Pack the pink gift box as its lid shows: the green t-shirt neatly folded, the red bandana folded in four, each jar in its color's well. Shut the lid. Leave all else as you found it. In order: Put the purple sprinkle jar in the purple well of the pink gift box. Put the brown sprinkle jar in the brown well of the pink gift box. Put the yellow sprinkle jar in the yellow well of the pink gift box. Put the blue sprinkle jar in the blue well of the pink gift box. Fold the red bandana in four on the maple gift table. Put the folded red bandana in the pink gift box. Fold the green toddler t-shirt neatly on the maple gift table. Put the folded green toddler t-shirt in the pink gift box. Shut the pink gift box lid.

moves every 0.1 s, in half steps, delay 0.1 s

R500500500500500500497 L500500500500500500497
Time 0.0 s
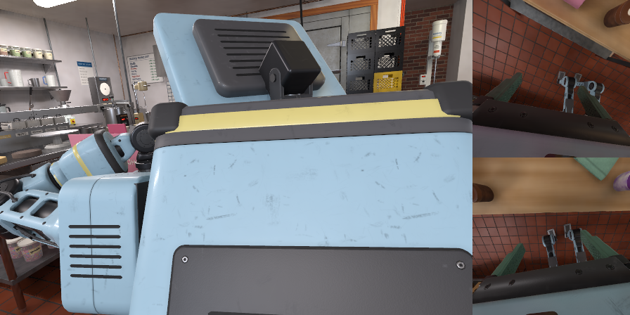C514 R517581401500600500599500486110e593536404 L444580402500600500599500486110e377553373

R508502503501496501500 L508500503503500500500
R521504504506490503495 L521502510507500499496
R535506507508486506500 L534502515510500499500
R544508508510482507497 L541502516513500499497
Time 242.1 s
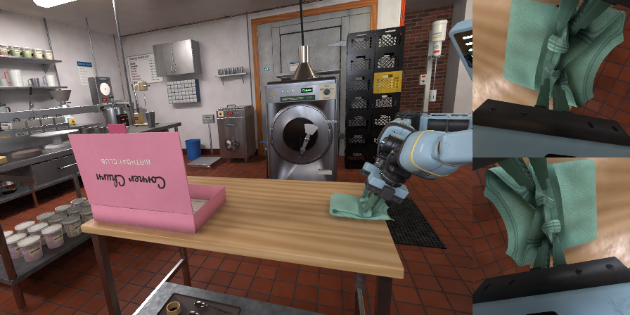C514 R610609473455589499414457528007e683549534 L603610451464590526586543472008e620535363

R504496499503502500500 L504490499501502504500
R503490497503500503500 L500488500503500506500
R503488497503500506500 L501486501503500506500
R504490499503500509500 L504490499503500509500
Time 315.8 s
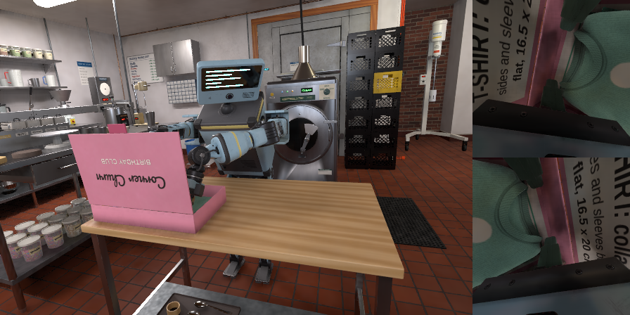C514 R422602460497587450471451418000e400546561 L444602452471587459529549582000e526545515

R498462513499500501500 L506456509
R498458524 L508448514
R498454533499500501500 L511444520
R495450535497500500500e463458525 L515444527501500499500e527458499
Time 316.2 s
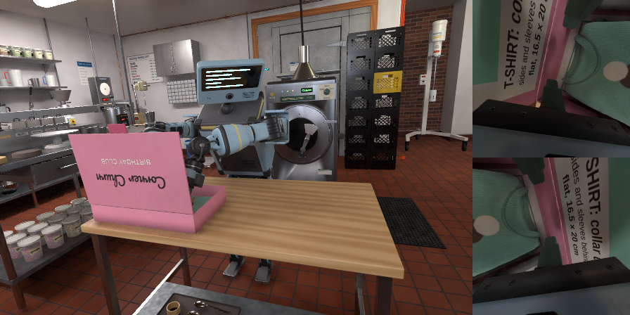C514 R422594464496586449471450418000e394540565 L446592454471586459529549582000e530539515

R495448535497500500500 L518448530
R493450530499500501500 L519456531
R491450523499500501510 L521464530501500499511
R487452513497500503508 L525474531503500497500
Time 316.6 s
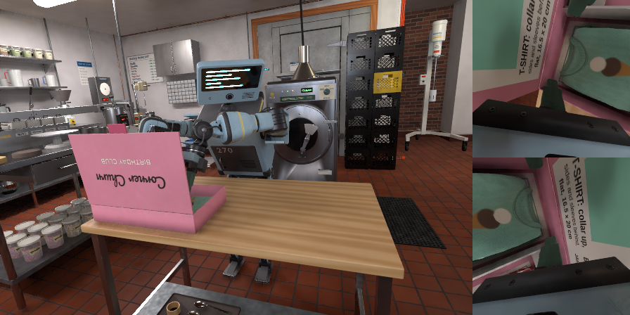C514 R420583471496585447472448419000e388532570 L450582461471587459529548583000e537532515

R484450507496500501513 L531480534506500497517
R483448505496502501500 L538484539506502497500e542478500
R480446505494502503507 L543486541504502496511e552474505
R479444504491502503500 L552488547506504494500
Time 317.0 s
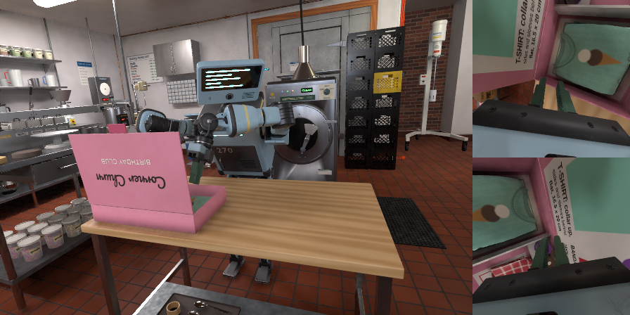C514 R417572473494583445471445421019e385527573 L457578468473589462531545584028e547527515

R477444505491502503506e490472518 L559488549507504493511
R476442504490502504500e491468520 L563488550509504494500
R476442504490502504507 L567490554510504493511
R476444504490502504500 L570490554510506493500
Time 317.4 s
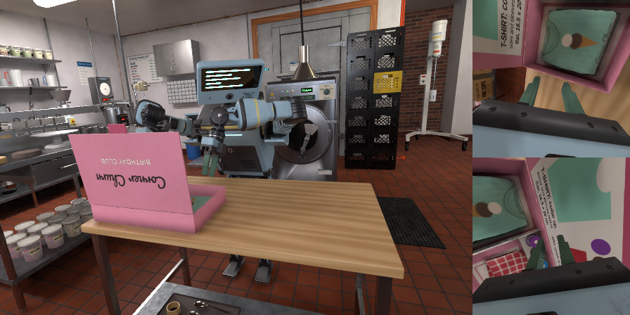C514 R412559473491579439472439426032e383521577 L470575479476591467535540585050e561524517

R475444503490502504507 L572490553510506493511
R476446504490502504500 L573490552510506493500e566490519
R476446504490502504506 L573492552510506493511
R477446503489502503500 L570494552510506493500
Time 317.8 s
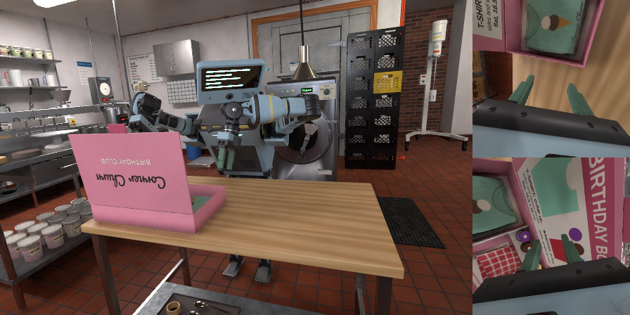C514 R407547474488574433473433431046e381518581 L486573491479594474540532586072e575523520

R477452503489502503507 L569496550510504493511e556522515
R480456503490502504500 L565494546509504492500
R482460501493502504506 L560494542509504492511
R483460503491502503500 L553494537509504494500e541516516
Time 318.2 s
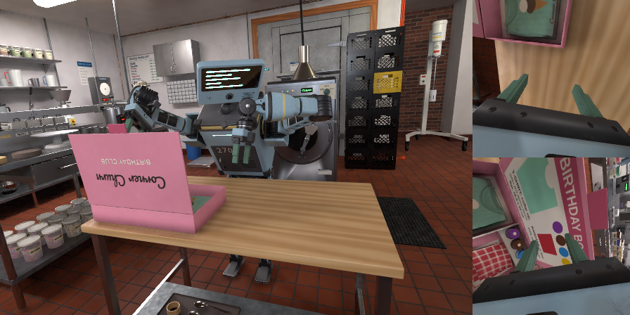C514 R402537475485568428474427436059e380515584 L500571501483597481544525586095e587526524

R484466501491500503507 L546496533507504496511e537524512
R487474501494500503500e496498504 L536498526507504496500
R490480501e496506501 L529498519
R494492500 L517500511
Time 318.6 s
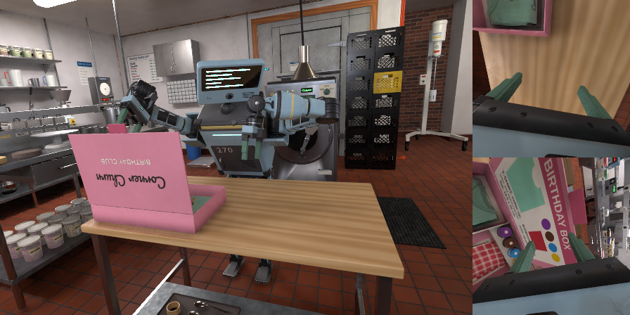C514 R399530475484564425475424440066e379515585 L509570508486598486547519586110e594530527

R499496499497500500500 L506500503501500499500
R500500500 L500500500
R499500501500500500500
R500498497
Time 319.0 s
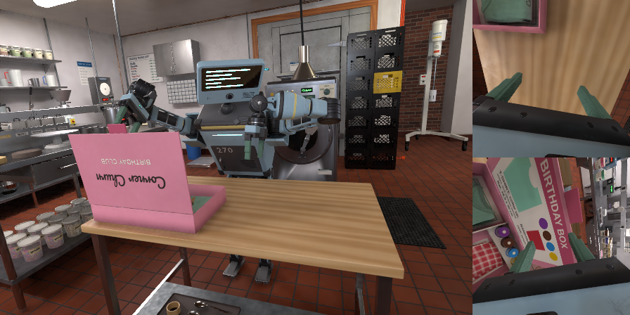C514 R398529475484563424475423441066e378515585 L511570509486598487548518586110e594530527

R504494484
R506488469499498501500
R509482455497494500500
R509478449496494501500
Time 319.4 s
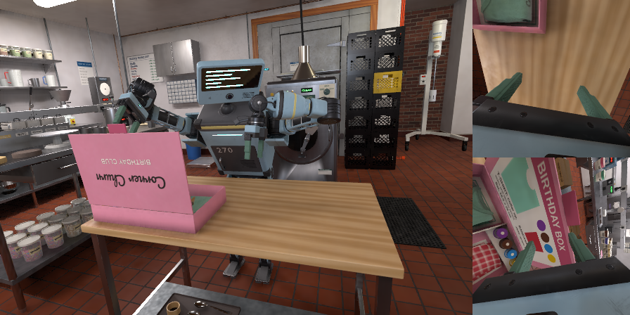C514 R399527471484563424476423441066e383515581 L511570509486598487548518586110e594529527

R509478446496496501500
R510480448497496503497
R510484453499496501497
R506490460497496500500
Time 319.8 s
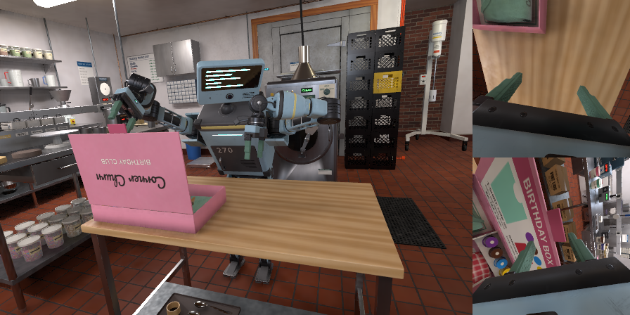C514 R402522458487562422479422441063e395516572 L511570508486598487548518586110e594529527

R505500470
R503510480
R503516486
R500518489
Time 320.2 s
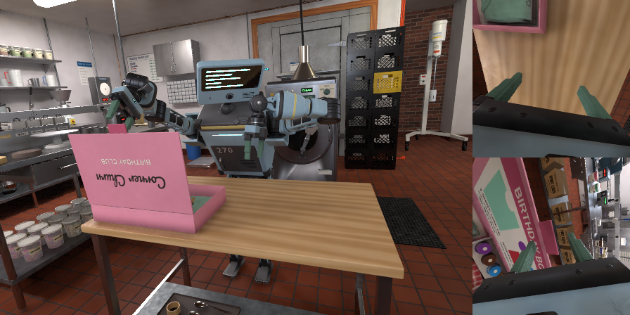C514 R402523454488561422479421442063e401518568 L511570508486598487548518586110e594529527

R499518493
R499514496500500500497
R499512499
R501510499
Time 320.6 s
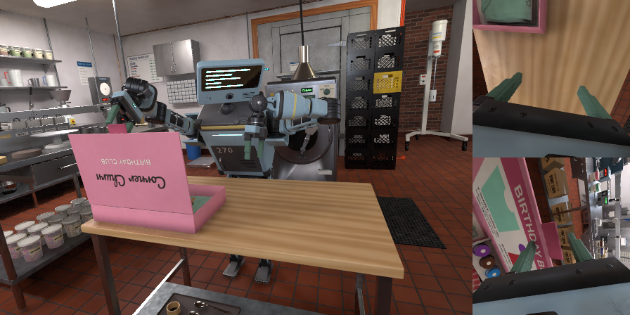C514 R402527452488561422480421442060e400520568 L511570508486598487548518586110e594529527

R500508500
R500506500
R499504499
hold
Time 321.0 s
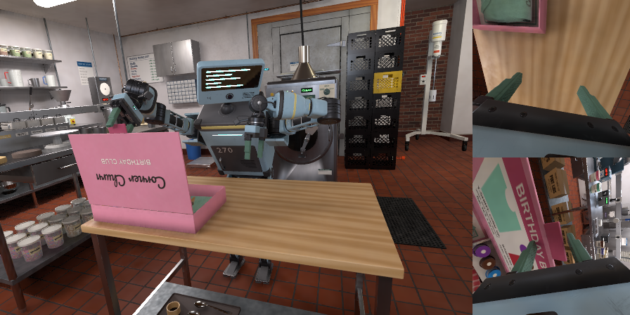C514 R402529452488561422480421442060e399520568 L511570509486598487548518586110e594529527

hold
hold
R503498506501502501497
R504496513503502500494
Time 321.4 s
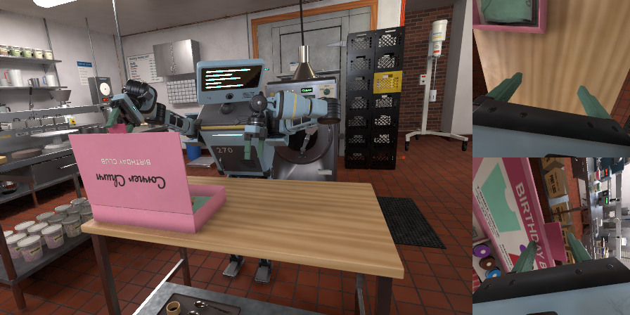C514 R403529452487561422480421442057e399520568 L511570508486598487548518586110e594529527

R505494517
R505494520503500500494e486484514
R508494526506502500500
R511496528506502500494
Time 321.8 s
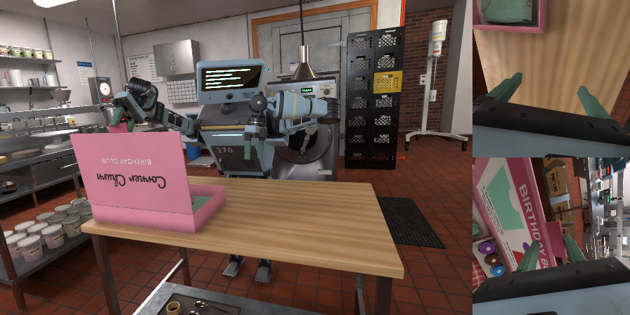C514 R404527457486563424479423440048e396517571 L511570509486598487548518586110e594530527

R512496533506502500500
R512498535507502499493
R514498540507502499500
R517500543506502500495
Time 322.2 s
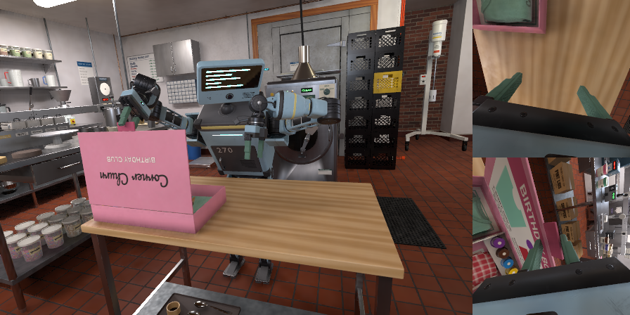C514 R407527465485566427478426437035e392515575 L511570508486598487548518586110e594530527

R515502547506502500500
R516506551506502500496
R519508551507502501500
R521512553507502501496e474502520
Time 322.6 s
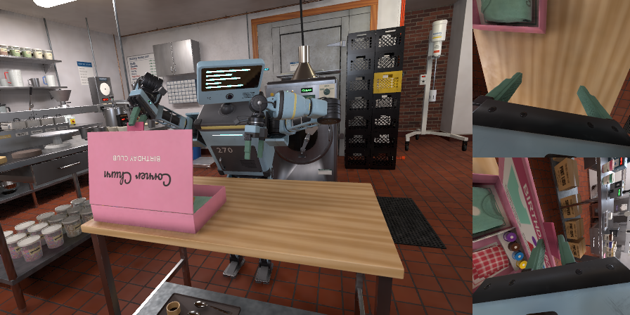C514 R411528477483569430477428434022e386512580 L511570509486598487548518586110e594530527

R521518555506502500500e472510517
R519524557504504501500e470518515
R519526557506504503500e474516514
R519528557e477506517
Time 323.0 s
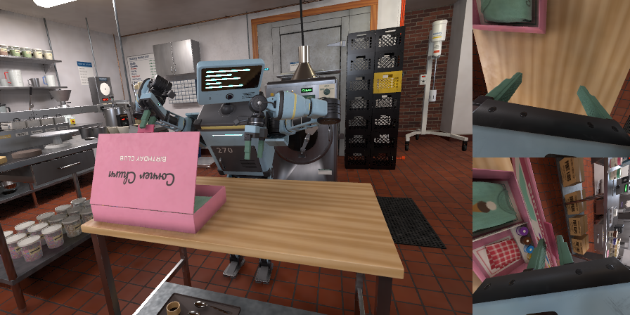C514 R415532488481571432476430433022e380515584 L511570508486598487548518586110e594530527

R519532557503502503500
R519536557503504503500
R519542554503504503500
R518546553503504503500
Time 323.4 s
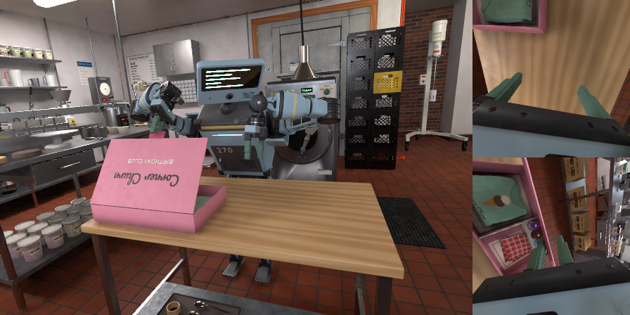C514 R419540500478571434476430433023e375516588 L511570509486598487548518586110e594529527

R518550550501504504500
R518552547501504504500
R516552545499504504500
R515554541497502506500e491506506
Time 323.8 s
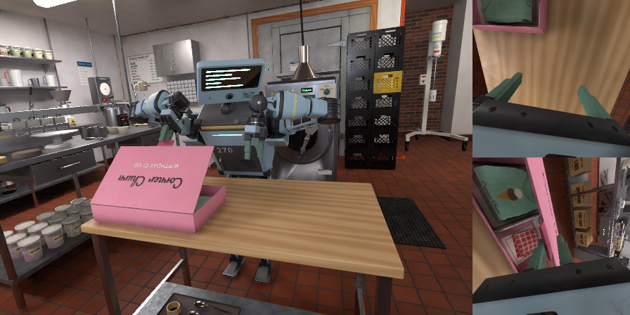C514 R423551510474571434476429434023e373519589 L511570508486598487548518586110e594530527

R512556538497502506500
R512556535494504506500
R511558531494504506500
R510560527494504506500
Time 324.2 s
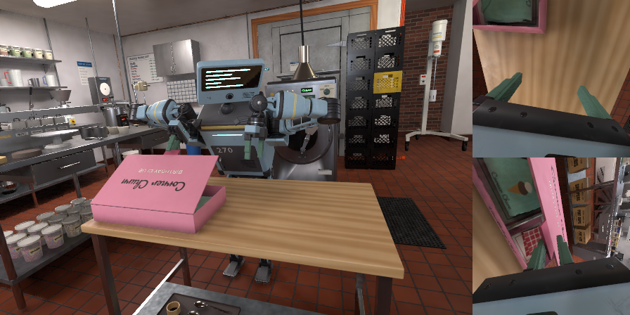C514 R425563518470567432478425437023e372522588 L511570509486598487548518586110e594529527

R508558523494504506500
R507556518494504506500
R507554516493502504500e510518482
R506552514493502504500e514504483
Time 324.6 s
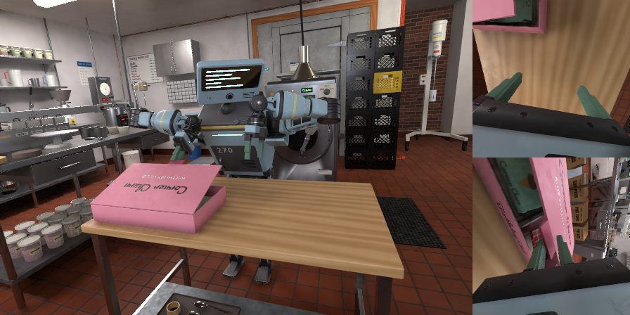C514 R427575523466562429479422441023e373527584 L511570508486598487548518586110e594530527

R504548510496502504500
R503546509496502504500
R501544507496504504500
R501540504496504504500
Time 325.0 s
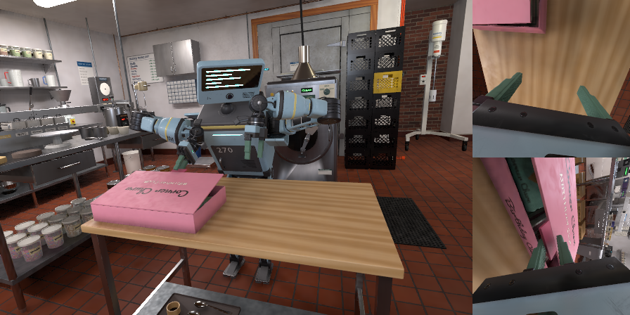C514 R428585525462558428481419445023e376531580 L511570509486598487548518586110e594529527

R503536503497502503500
R501532501497500503500
R500526503497502503500
R499524501e507508490
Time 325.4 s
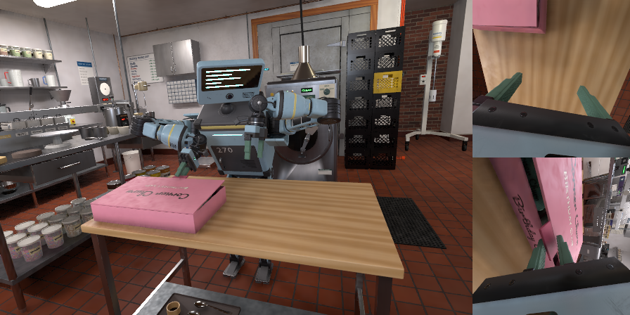C514 R428592525460555427482417447023e378536576 L511570509486598487548518586110e594529527

R500520500499500501500
R500514500497500500500
R500508500
hold
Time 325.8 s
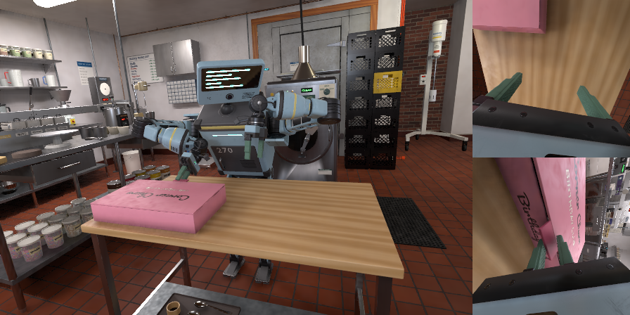C514 R428595525460554426482416449023e379537575 L511570508486598487548518586110e594530527

hold
R501500504503500500506
R504500510506500500512
R507498516507500499500
R507498518506500497507
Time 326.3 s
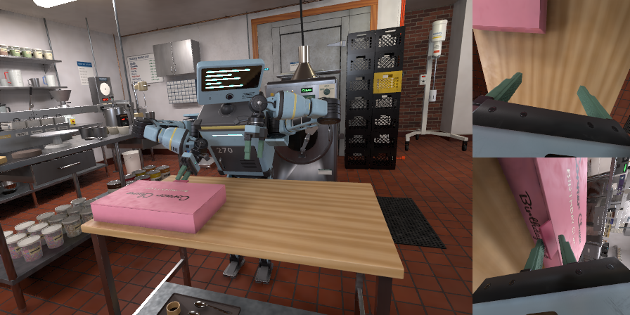C514 R429595527460556428481418446035e379537575 L511570508486598487548518586110e594530527

R505498520507500496500
R507500521510500496506
R508500520511500497500
R507498521511500497509
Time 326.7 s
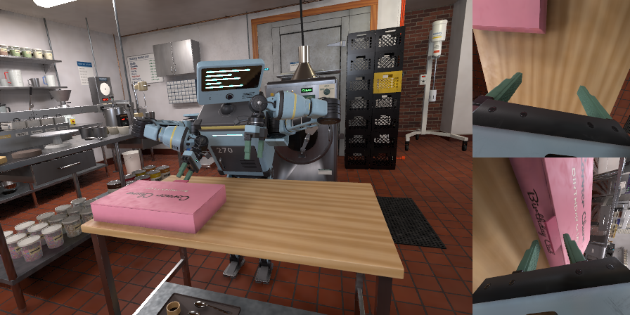C514 R430595532462563432479422440048e378536576 L511570509486598487548518586110e594530527

R504492521514500494500
R500486523516498490509
R491480525517496489500
R487476527519496487509
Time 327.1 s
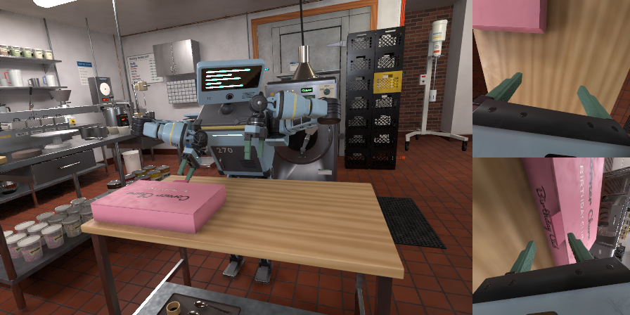C514 R430593536466571438476430433066e374534581 L511570508486598487548518586110e594530527

R484474527521496488500e461476549
R483474525521494488505
R483474522519494487500
R481474521517494489505
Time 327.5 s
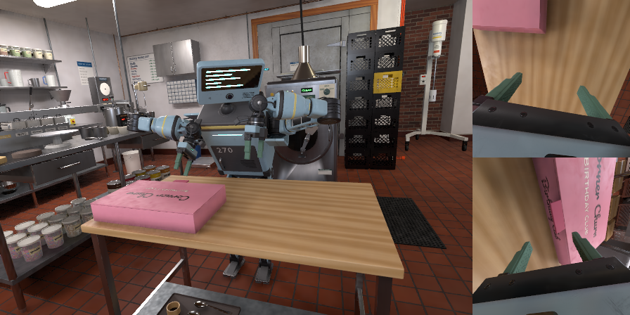C514 R427587542475582449473443422080e366530591 L511570508486598487548518586110e594529527

R477474522518492490500
R476474524518492490505
R473472524517492489500
R473472524517490489505
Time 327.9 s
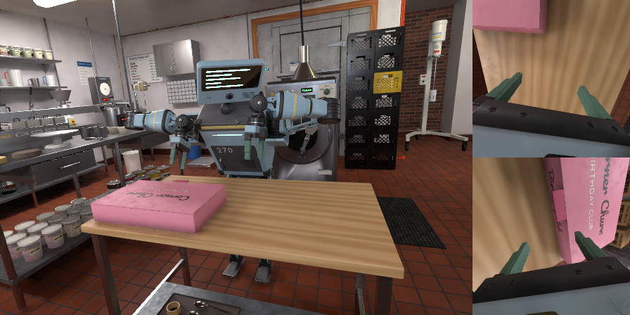C514 R421581547485591460474458413090e359530603 L511570509486598487548518586110e594529527

R471474522518490490500
R473474521517490492505
R473476521514490492500
R474478520514490492505
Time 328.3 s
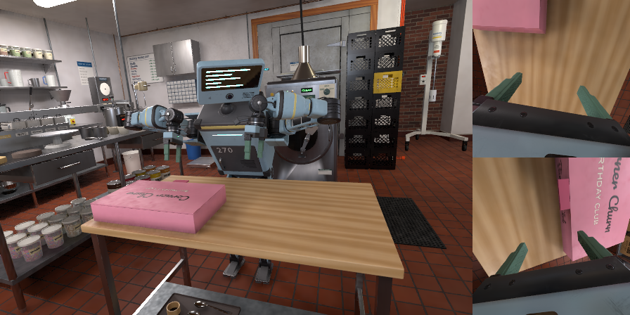C514 R416576552493595470478469407100e355531613 L511570508486598487548518586110e594529527

R477480517513492493500
R480482514510494493505e493498527
R481486513509494494500
R487488510507494496500
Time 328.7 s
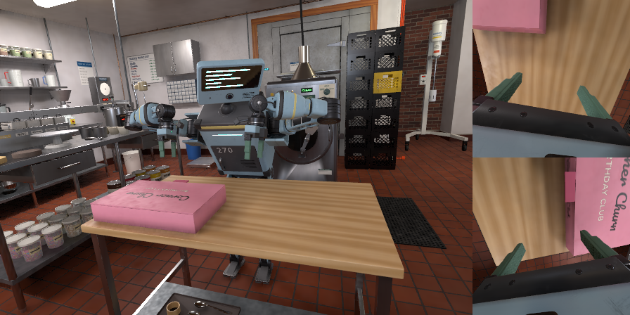C514 R411572555501598478482478404110e353531618 L511570508486598487548518586110e594530527

R494494506
R499498501501500499500
hold
hold
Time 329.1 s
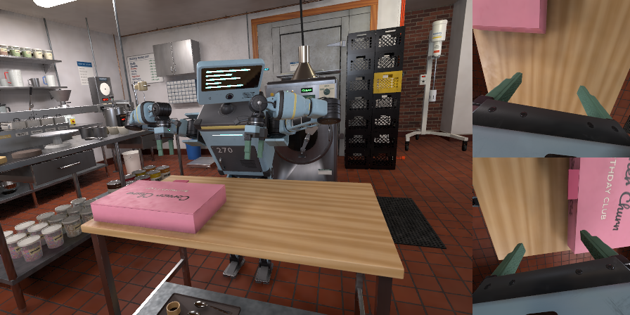C514 R410570556503598481484481403110e353531619 L511570508486598487548518586110e594530527

hold
hold
hold
hold
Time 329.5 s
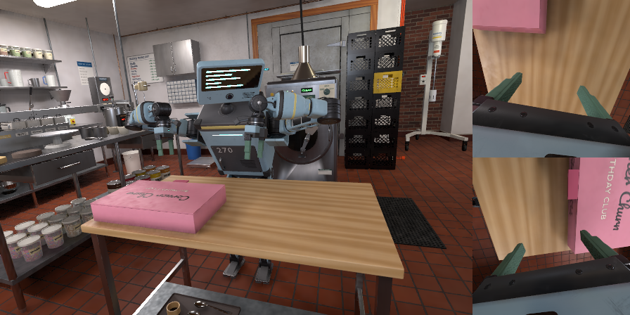C514 R410570556503598481484481403110e353531619 L511570508486598487548518586110e594529527

hold
hold
hold
hold
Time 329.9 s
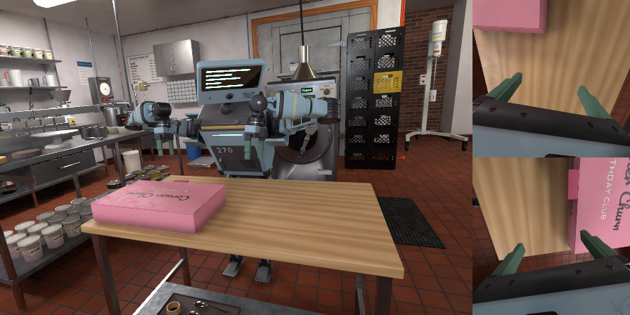C514 R410570556503598481484481403110e353531619 L511570509486598487548518586110e594529527

done
